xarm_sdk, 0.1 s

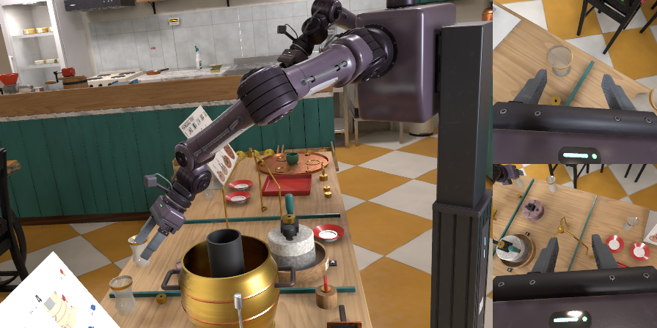R 441 24 433, 41 58 -71, 82 -58 0, 48. L 470 595 141, 37 60 -71, 85 -53 0, 80. Base. Camera -385 1242 651, 59 -75 -30, -80 -59 -10
right.set_servo_cartesian([441.4, 24.3, 433.3, 180.0, -45.1, 54.7])
right.set_gripper_position(372)
left.set_servo_cartesian([469.9, 594.8, 141.2, 179.9, -45.1, 58.2])
left.set_gripper_position(616)
base.move(0.0, 0.0, 0.0)

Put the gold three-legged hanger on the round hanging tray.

right.set_servo_cartesian([442.3, 50.2, 392.5, 179.9, -45.1, 54.7])
left.set_servo_cartesian([470.0, 595.5, 140.8, 179.9, -45.0, 58.2])
